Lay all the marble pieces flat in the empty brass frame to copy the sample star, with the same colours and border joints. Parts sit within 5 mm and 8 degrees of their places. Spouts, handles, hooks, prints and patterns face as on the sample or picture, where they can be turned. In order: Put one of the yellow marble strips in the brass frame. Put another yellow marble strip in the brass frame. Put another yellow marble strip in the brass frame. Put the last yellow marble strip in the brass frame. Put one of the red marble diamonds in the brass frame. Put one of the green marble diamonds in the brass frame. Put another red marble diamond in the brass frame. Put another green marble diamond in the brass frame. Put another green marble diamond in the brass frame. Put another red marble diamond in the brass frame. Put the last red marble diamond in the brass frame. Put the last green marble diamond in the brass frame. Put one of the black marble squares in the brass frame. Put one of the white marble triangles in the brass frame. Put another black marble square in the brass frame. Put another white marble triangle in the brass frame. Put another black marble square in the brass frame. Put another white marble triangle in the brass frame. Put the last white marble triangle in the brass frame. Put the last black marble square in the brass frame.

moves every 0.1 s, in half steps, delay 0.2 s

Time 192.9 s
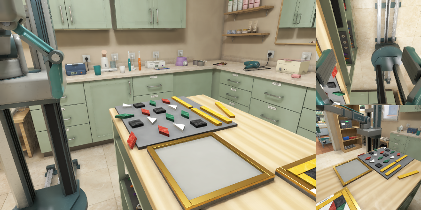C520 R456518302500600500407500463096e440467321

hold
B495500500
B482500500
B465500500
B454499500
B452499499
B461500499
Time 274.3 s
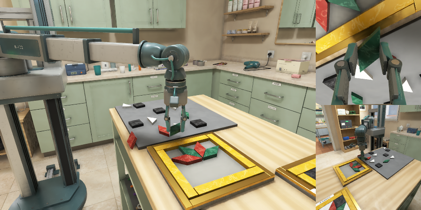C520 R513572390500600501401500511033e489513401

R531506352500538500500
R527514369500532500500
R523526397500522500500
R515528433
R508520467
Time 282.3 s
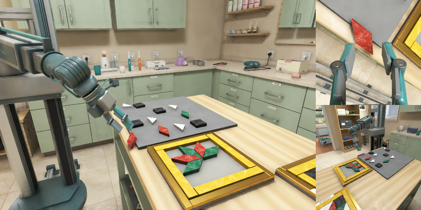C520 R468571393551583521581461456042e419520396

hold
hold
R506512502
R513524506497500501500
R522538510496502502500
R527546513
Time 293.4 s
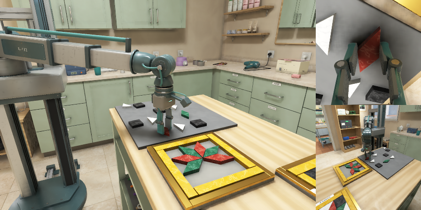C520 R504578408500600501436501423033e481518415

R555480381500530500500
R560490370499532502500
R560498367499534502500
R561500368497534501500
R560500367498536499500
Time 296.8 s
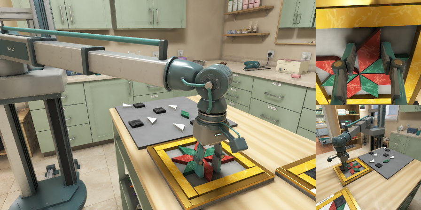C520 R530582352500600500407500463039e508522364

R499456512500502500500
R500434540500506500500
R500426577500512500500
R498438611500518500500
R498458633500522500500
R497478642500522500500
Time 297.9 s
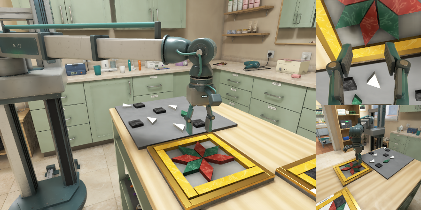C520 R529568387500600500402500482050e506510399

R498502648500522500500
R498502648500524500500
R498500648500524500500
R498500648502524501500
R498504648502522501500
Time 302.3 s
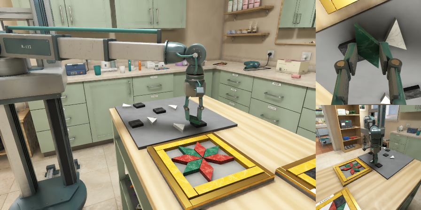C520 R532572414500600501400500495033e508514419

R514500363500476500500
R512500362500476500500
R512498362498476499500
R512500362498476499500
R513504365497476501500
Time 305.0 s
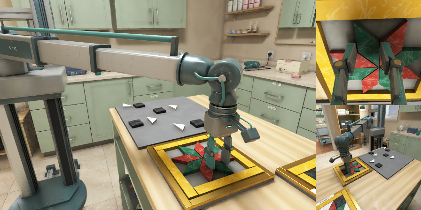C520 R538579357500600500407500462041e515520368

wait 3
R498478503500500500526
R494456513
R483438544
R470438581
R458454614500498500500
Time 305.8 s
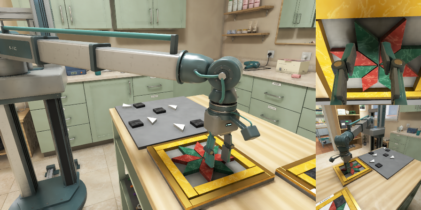C520 R538577357500600500407500462041e515518369

R451470631
R449486639
R448496640
R448500640502498501500
R448500640
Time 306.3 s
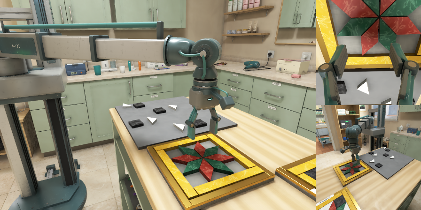C520 R530568378501600499408500462065e507510388

R448500640
R449500642
R448500640500498500500
R448500640
R448500640
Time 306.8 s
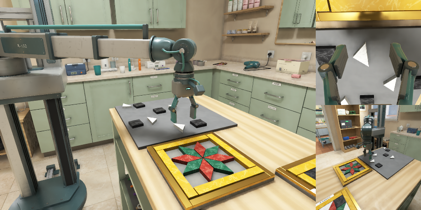C520 R519568406500600500408500461065e495510413

R449500642502498501500
R449500642
R448500640
R448504640
R448508636
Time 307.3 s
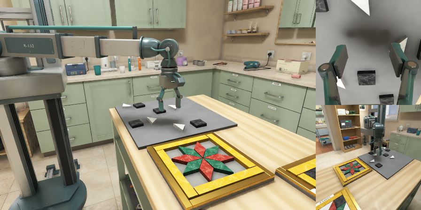C520 R509568434500600500408500460065e484510438

R458516614500498500500
R469524583
R482520548
hold
hold
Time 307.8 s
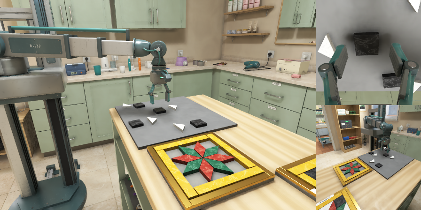C520 R499570460500600499409500459065e474512462

hold
hold
R502522501502500501500
R503542499502502501500
R504554501
R504550501
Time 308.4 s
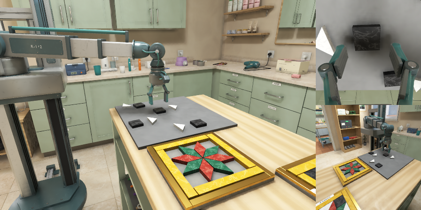C520 R499573462500600500409500459065e474515462

R503534502
hold
hold
hold
hold
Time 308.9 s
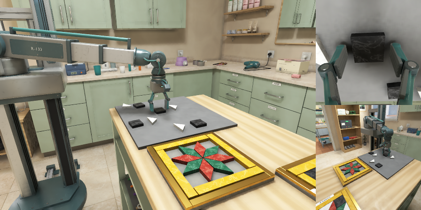C520 R499581462500600500408500460065e475521462

R500500500500500500476
hold
hold
hold
hold
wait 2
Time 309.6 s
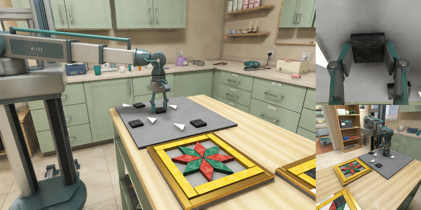C520 R499581462500600500408500460048e475521462

hold
R499488497500500500492
R502468494
R513454473
R530452436
R548464402
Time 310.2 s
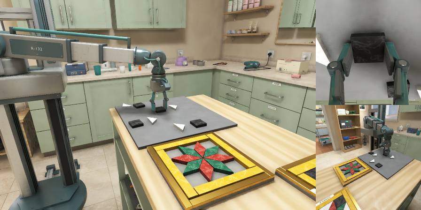C520 R500577461500600500408500460048e475518461

R561480380500502500500
R564492372
R565498370
R566500368500502500500
R566500368
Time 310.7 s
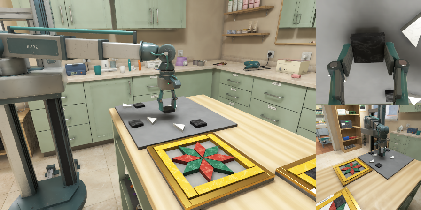C520 R509573442500600501408500460048e484514447

R566500368
R564500367498502499500
R564500367
R564500367
R566500368500502500500
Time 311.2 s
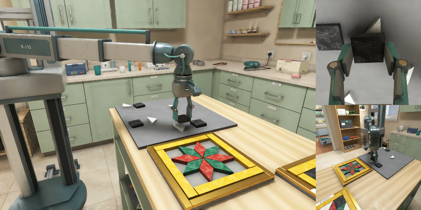C520 R524573413500600501408500462048e500514419

R565504370
R559508383
R545518407
R529518438498502499500
R517514468
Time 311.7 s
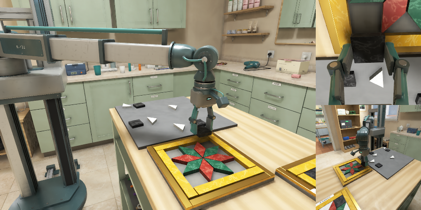C520 R536574388499600501407500462048e513515396

hold
hold
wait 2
R499506502
R499510502
R499516502
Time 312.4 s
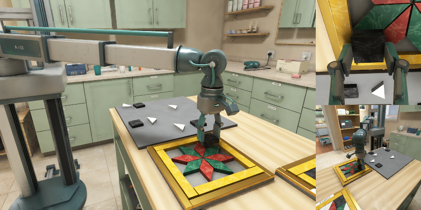C520 R538576384500600500407500463048e515517393

R499518502
R500516500
R500512500
hold
hold
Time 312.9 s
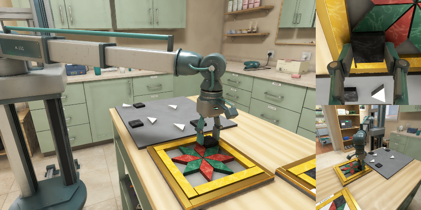C520 R538579385500600500407500463048e515520393

hold
R500500500500500500510
R500500500500500500506
hold
hold
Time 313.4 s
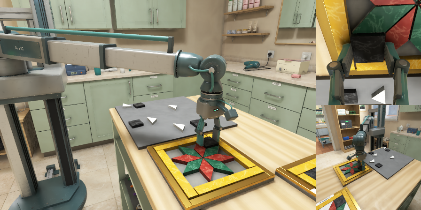C520 R538579385500600500407500463051e515520393

hold
hold
R499480502500498500496
R494458508
R480438534498496499500
R463434567498494499500
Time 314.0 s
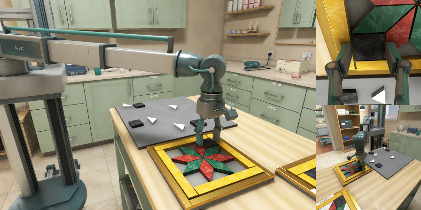C520 R538579385500600500407500463050e515520393

R446450596500492500500
R436470614500490500500
R432490621500490500500
R433504619500490500500
R446516599500492500500
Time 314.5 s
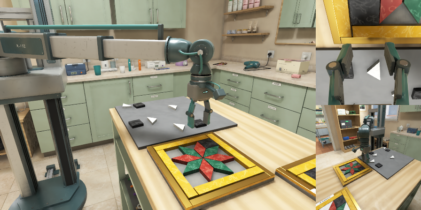C520 R531568397500600500409500459050e507510405

R461524573500494500500
R478520541
R489512519
hold
hold
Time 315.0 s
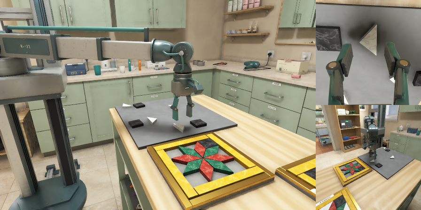C520 R520571416501600499411500454050e496513423

hold
R500522500502500501500
R502540501
R503552499501500503500
R503548499
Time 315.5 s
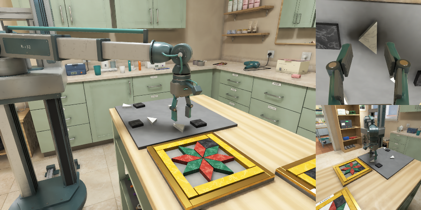C520 R520573417500600500411500454050e496513423

R502532501
hold
hold
hold
hold
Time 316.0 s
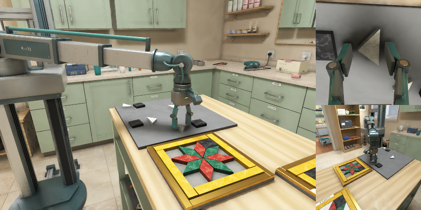C520 R521580417499600500411499454050e497521423

R500500500500500500476
hold
hold
hold
hold
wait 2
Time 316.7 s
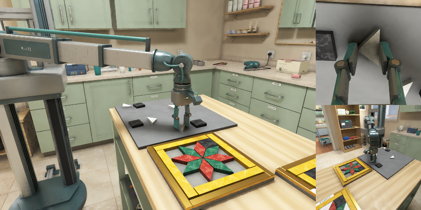C520 R521580417499600500411499454032e497521423

R500500500500500500492
R499490497
R499472494
R496458473
R493454438500502500500
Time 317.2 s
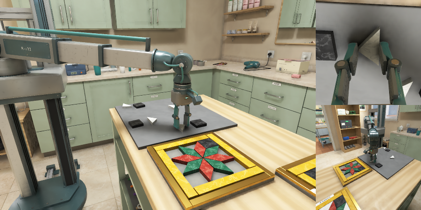C520 R521579416499600500411499454032e497520422

R490462402501504498500
R487478379501506498500
R485490367500506500500
R484498365500506500500
R485500363500506500500
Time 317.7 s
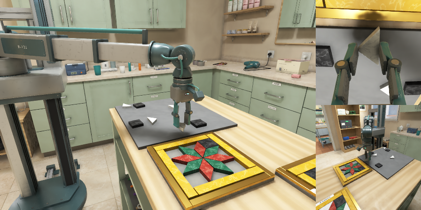C520 R519572399500600501410500456032e495514407

R484502362500508500500
R484502362500508500500
R484506365500508500500
R486510380
R488518406
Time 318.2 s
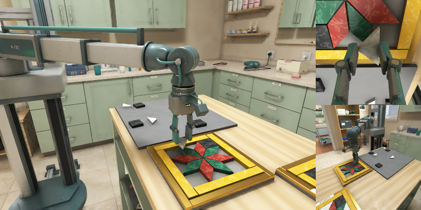C520 R516573371500600501408501461032e493514382

R493518438
R495514468497502501500
hold
hold
R500500500500500500500
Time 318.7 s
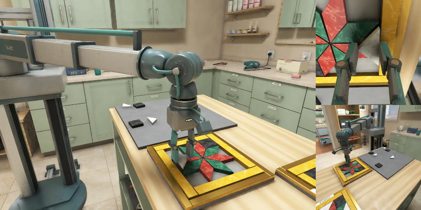C520 R514575358500600501407500463032e492517370

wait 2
R500504500
R498510499
R498516499
R500518500
R500516500
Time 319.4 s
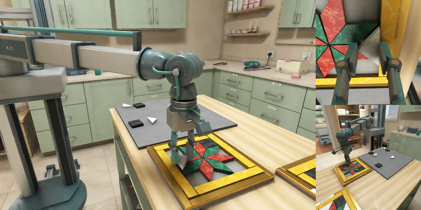C520 R514576358500600501407500463032e492518370

R500512500
hold
hold
hold
hold
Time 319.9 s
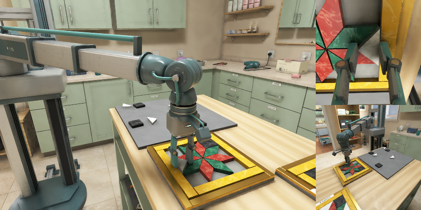C520 R514579358500600501407500463032e492520370

R500500500500500500510
R500500500500500500506
hold
hold
hold
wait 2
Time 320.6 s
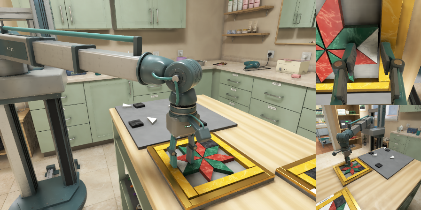C520 R514579358500600501407500463038e492520370

hold
R499480502
R494462508500500500526
R481444533
R465440563500498500500
R448452593500496500500
R440468609
R434484617500496500500
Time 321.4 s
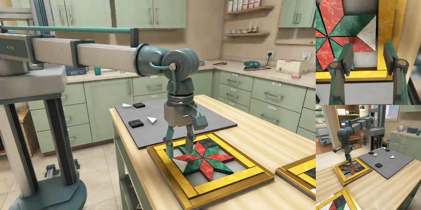C520 R512572362500600501407500462052e490514374

R431494618500496500500
R430498619500494500500
R430500619500494500500
R432500621
R433500619500496500500
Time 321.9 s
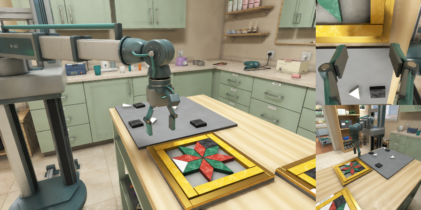C520 R499568385500600500409500460064e476510395

R433500619500496500500
R431502618500494500500
R431506618
R435510613502494501500
R448518593
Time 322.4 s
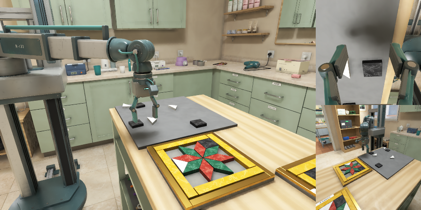C520 R484568411500600499410500456064e458510421

R463522567
R480520537
hold
hold
R499502502
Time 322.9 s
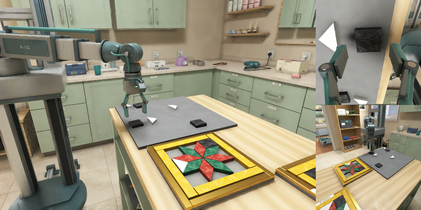C520 R475571426500600500411500454064e451513433

hold
hold
R500520500
R500538500
R502550501
R502548501
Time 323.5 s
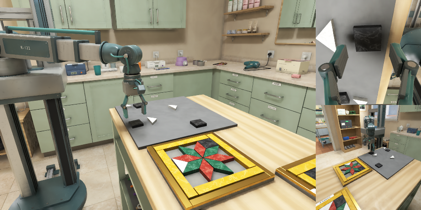C520 R475574427500600500411500454064e451515433

R502532501
hold
R500506500
hold
hold
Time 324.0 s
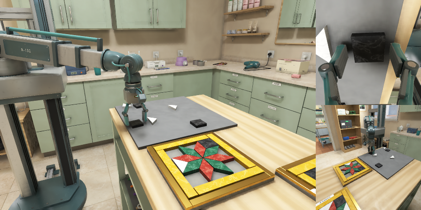C520 R475580427500600500411500454064e451520433

hold
R500500500500500500476
hold
hold
hold
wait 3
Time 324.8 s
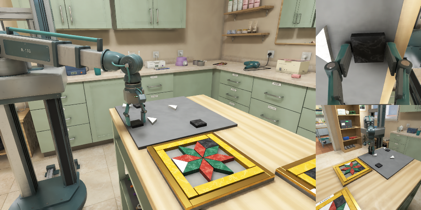C520 R475581427500600500411500454048e451520433

hold
R501488498
R503468495
R515454474
R537454441498502499500
R559464407500506500500
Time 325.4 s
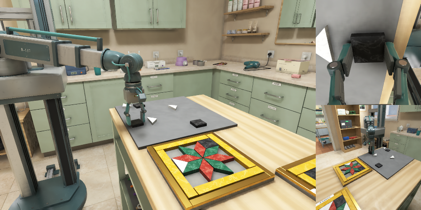C520 R475578426500600500411500454048e451517432

R575480387500506500500
R581490378500508500500
R580496376
R579498377498506499500
R579498377498506499500
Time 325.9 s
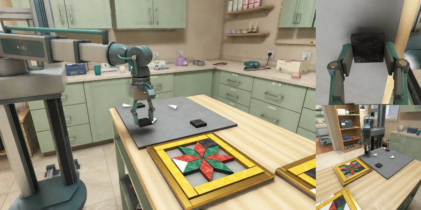C520 R486572410500600501410500457048e462514418

R579500377498508499500
R579502377500508500500
R571510389
R557518411500504500500
R539520442
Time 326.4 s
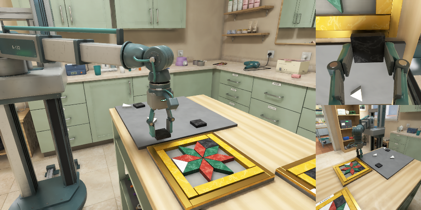C520 R502572386500600500408500461048e479514396

R521514468
hold
hold
hold
hold
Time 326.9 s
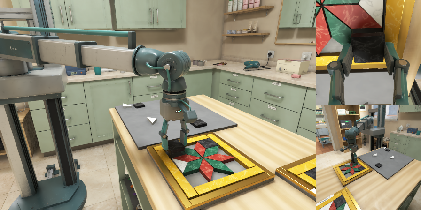C520 R510575373500600500407500463048e488516384

R499506502
R499512502
R499518502
R500520500
R500516500
R500514500
